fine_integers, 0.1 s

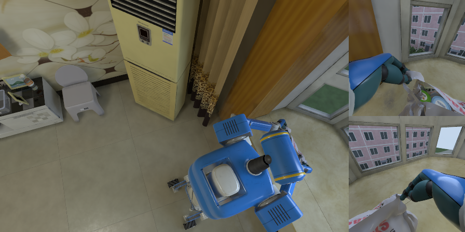R 675 -108 771, 56 37 -74, 55 -84 0, 0, tips 9 61 115, 19 33 118, 4 63 131. L 700 192 770, 49 -46 -74, -68 -73 0, 0, tips 14 -48 124, 23 -50 126, 4 -45 125. Base. Camera -409 -26 2406, 18 36 -91, 92 -38 3
67487,-10800,77065,-26414,-7891,-10156,0,852,6141,11481,1906,3270,11757,395,6304,13087,70008,19187,77035,25206,-9903,9684,0,1380,-4838,12356,2300,-5042,12558,429,-4530,12461,0,0,0

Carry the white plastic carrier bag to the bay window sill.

67486,-10817,77095,-26421,-7893,-10155,0,1942,7829,10450,1786,2352,11085,505,3460,11588,70013,19200,77070,25206,-9898,9684,55,2077,-8503,10177,1660,-2063,10877,605,-3269,11684,15,-10,-2
